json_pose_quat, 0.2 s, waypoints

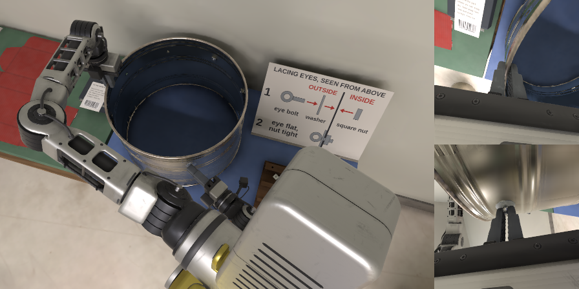R 202 305 205, 6 100 1, 1 0 -100, 6. L 241 672 265, -1 0 -100, 49 -87 -1, 7. Base. Camera -7 46 1117, 32 25 -91, 64 -77 1
{"right": {"position": [0.202, 0.305, 0.205], "rotation": [0.708, -0.705, 0.020, -0.025], "gripper": 0.006}, "left": {"position": [0.241, 0.672, 0.265], "rotation": [0.002, -0.968, -0.251, 0.006], "gripper": 0.007}, "base": [0.000, 0.000, 0.000]}

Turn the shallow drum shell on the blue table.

{"right": {"position": [0.190, 0.312, 0.203], "rotation": [0.708, -0.706, 0.015, -0.017], "gripper": 0.000}, "left": {"position": [0.250, 0.674, 0.267], "rotation": [0.000, -0.973, -0.231, 0.000], "gripper": 0.000}}
